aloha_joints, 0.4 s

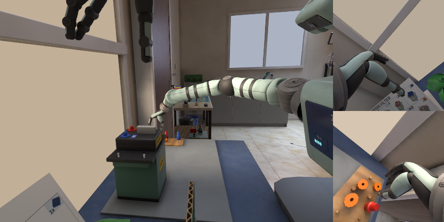R joints 82 76 -84 52 116 -47 16, 653 -545 77, 0 1 -100, 98 -18 0, 40, tips 12 13 104, 20 65 105, 5 66 105. L joints 145 86 -94 108 -120 84 -149, 537 238 445, 34 0 -94, -94 0 -34, 81, tips 13 10 103, 18 -89 104, 3 -90 105. Torso joints 181. Base. Camera 426 501 413, 15 -96 -22, -99 -15 -4
[2.527, 1.505, -1.640, 1.884, -2.097, 1.466, -2.603, 1.00, 0.013, 0.010, 0.103, 0.018, -0.089, 0.104, 0.003, -0.090, 0.105, 1.424, 1.329, -1.463, 0.909, 2.029, -0.812, 0.273, 0.50, 0.012, 0.013, 0.104, 0.020, 0.065, 0.105, 0.005, 0.066, 0.105, 0.181, 0.000, 0.000, 0.000]

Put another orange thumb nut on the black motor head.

[2.527, 1.506, -1.640, 1.885, -2.097, 1.466, -2.603, 1.00, 0.013, 0.010, 0.103, 0.018, -0.089, 0.104, 0.003, -0.090, 0.105, 1.348, 1.276, -1.444, 0.863, 2.020, -0.738, 0.228, 0.50, 0.012, 0.013, 0.104, 0.020, 0.065, 0.105, 0.005, 0.066, 0.105, 0.181, 0.000, 0.000, 0.000]
